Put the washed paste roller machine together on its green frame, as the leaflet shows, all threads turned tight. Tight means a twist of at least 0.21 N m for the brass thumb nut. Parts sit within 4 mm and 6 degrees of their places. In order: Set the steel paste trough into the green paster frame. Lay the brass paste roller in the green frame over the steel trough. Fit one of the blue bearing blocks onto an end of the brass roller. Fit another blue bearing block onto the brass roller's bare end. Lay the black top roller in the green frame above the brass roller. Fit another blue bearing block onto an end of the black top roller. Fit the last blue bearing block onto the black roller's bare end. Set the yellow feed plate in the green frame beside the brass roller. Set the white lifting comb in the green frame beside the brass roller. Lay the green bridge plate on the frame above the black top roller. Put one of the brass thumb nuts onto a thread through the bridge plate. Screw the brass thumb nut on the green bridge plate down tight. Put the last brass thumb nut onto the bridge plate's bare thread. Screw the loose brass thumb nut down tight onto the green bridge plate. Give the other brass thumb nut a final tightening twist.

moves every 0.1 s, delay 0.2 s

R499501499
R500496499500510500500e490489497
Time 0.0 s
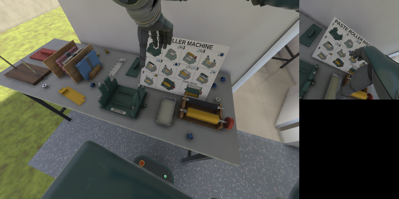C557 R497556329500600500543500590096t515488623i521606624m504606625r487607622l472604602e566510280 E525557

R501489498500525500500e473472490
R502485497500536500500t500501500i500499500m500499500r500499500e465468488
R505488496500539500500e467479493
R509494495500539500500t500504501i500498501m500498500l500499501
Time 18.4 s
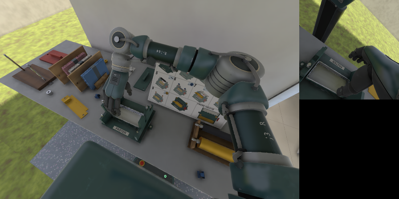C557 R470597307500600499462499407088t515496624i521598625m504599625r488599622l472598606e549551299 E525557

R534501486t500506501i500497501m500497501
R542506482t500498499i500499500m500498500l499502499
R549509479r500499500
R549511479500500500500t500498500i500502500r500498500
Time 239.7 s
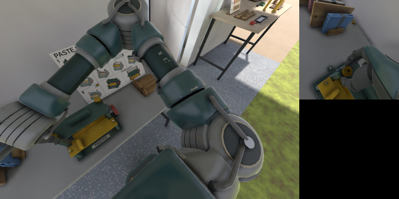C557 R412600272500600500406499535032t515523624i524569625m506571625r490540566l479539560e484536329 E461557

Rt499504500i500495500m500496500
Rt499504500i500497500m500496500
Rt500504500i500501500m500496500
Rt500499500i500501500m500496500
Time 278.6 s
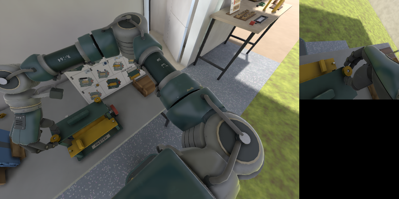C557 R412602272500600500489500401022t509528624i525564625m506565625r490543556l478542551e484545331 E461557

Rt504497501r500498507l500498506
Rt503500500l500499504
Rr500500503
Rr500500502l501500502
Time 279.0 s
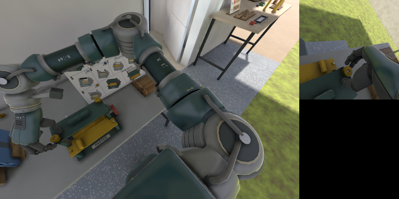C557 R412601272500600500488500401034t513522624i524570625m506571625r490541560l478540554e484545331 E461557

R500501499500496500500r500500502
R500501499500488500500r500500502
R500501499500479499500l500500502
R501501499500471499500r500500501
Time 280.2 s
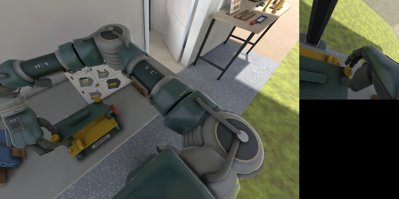C557 R412601272500600500541500409033t515523624i524570625m506571625r490541566l479539560e472549324 E461557

Rt500503500i500495500m500495500
Rt500503501i500495500m500495500
Ri500495500m500495500
Rt500504500i500495500m500501500
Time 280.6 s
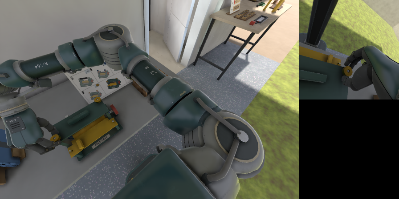C557 R412601272500600500541500409025t515526624i524565625m506566625r490541566l479539560e472549324 E461557

Rt501506498i499497499m500497498
Rt502518494i498493497m500491496r500500498l500500498
R500501499t502522493i498490496m500488495r500500497l501500497
Rr500500497
Ri498490497m499488496r500500497l501501497
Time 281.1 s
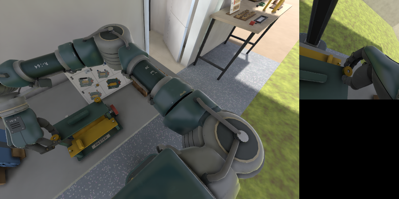C557 R412602272500600500541500409020t515529624i524562625m506564625r490541566l478539559e472549324 E461557

Rr500500497
R500500499500504500500r500500497l500500498
R500500499500512500500t502522492i498489496m499488495r500500497l500500498
R500501499500521500500t503525491i498488496m499486494l500500498
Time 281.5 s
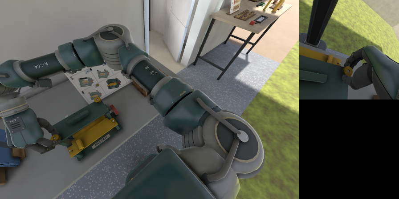C557 R412602272500600500541500409019t515529624i524561625m507564625r490541562l479540556e472549324 E461557

R500501499500529500500t504528489i498487495m499485493r500501497l500501498
R500500499500531501500t506529489i498486495m500484493l500501498
R499500498500526501500
R499500498500517500500t511528489r499501499l500501499
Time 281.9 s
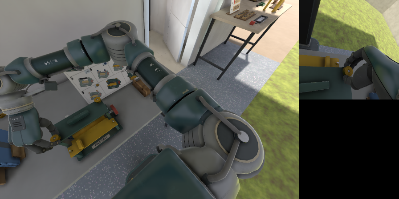C557 R412602272501600500515500401018t511530624i524561625m505564625r490541558l479540553e478548328 E461557

R498500499500509500500
Rt514529489i496489496r500501499
hold
Rt516529488m499483492r500501499
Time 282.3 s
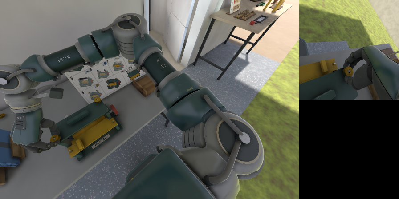C557 R412602272501600500490500401016t508530623i525558625m507564625r490542557l478542551e484546331 E461557

Rt508515496i498494498m499491497
Rt499500500i500499500m500499500r500499500
Rt499499500i500501500m500501500
Rt500499500m500501500
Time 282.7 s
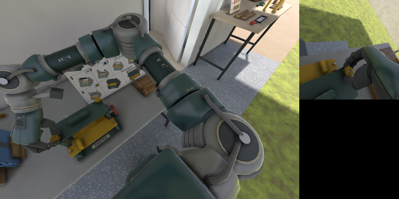C557 R412602272500600500488500401017t509530623i525559625m507564626r490543556l478542551e484546331 E461557

Rt500499499i500501499m500502499
Rt500498499i500501499m500503499
Rt503493500i500510499m500508500r500499502l501498502
Rt505494501i500511500m500506500r500499506l500499502
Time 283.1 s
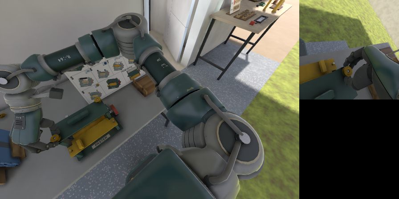C557 R412601272500600500488500401022t508527623i526562625m507566626r490542556l478542551e484545331 E461557

Rt505496501i498508500r500499505l500498506
Rt504499501i498502501
Rr500500502l500500502
Rm500499500r500500502l501500502
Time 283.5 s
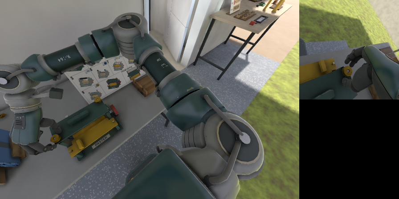C557 R412602272500600500488500401037t512521624i526573625m507573625r490540561l478540554e484545331 E461557

Rt501500500r500500502
Rr500500502l500500502
Rr500500502l500500501
R501498499t500498500i500501500m500502500r500500502
R501494499
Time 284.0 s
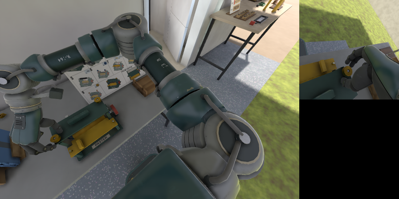C557 R412602272500600500488500401036t515521624i524573626m507572625r490540564l479539559e484545331 E461557

R500486499500499500500
R500478499500497500500
R501477501500495500500
R504485505500492500500
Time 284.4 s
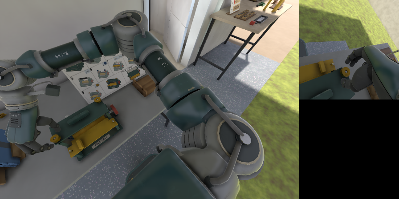C557 R412597272500600500489500401039t515519624i524574626m507574625r490540566l479539559e484544331 E461557

R509492512500489500500
R514495520500488500500
R520495530500489500500
R527496539500488500500
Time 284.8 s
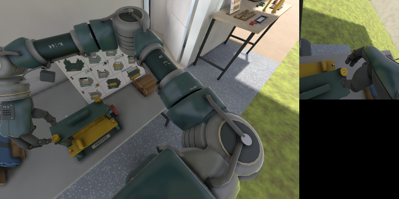C557 R415591276500600500502500400040t515519624i524574626m507574625r490540566l479539559e485542331 E461557

R530497543500488500500
R529498542501488499500
R527499540501489499500t500501500
R525501538501489499500
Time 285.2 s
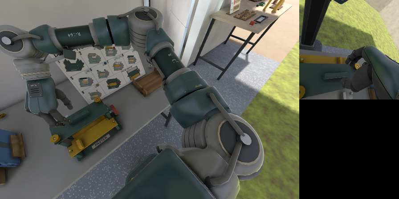C557 R425589292499600500519500402040t515519624i524574626m507574625r490540566l479539559e494543336 E461557

R523503534500488499500
R519505528500488499500
R514507520501488500500
R508510512501488500500
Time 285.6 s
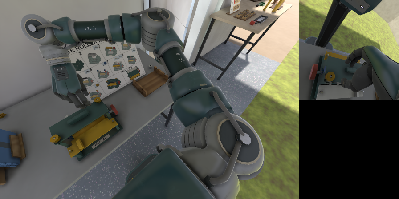C557 R436589308500600499535500407039t515520624i524574626m507574625r490540566l479539559e502544339 E461557

R504510505501491499500
hold
R500502499500499500500
Re500495499
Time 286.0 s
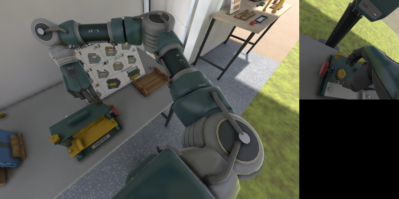C557 R439593313500600500549500413039t515520624i524574626m507574625r490540566l479539559e503546340 E461557

hold
hold
hold
R500512499t500501500i500499500m500499500
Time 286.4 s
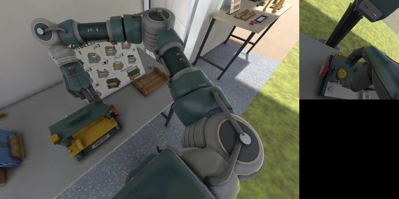C557 R439592313500600500549500413039t515520624i524574626m507574625r490540566l479539559e503545340 E461557

R500523499
R500524499
R500517498
R500509498
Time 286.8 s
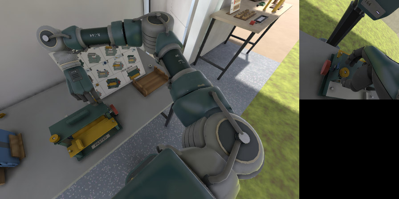C557 R439597313500600500549500413037t515521624i524573626m507573625r490540566l479539559e503547340 E461557

hold
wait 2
R500500499t500502500i499498500
R500499499t501508499i499495499m499496499r500500499l500500499
Rt500504500i500495500m500495500r499500500l500500501
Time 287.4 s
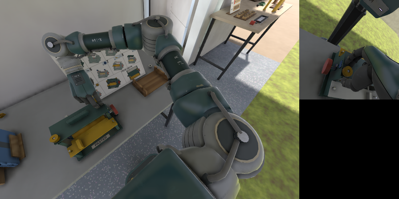C557 R439601313500600500549500413037t515521624i524573626m507573625r490540566l479539559e503549340 E461557

Rt500504500i500495500
Rt500502500i500496500m500496500r500500501
Rt500503500i500495500m500496500
Rt500499500i500495500m500496500
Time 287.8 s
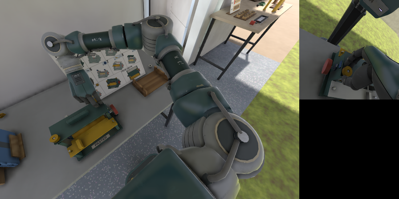C557 R439601313500600500549500413026t515527624i523566625m507568625r490540566l478539560e503549340 E461557

R500501499i500495500m500496500
Rt500506499i500497499m500498499r500500499l501500499
Rt501518495i499492497m499493497r500500497l501500498
Rt503528490i498487495m499488495l501500497
Rt503529489i497485494m499486494r500500497
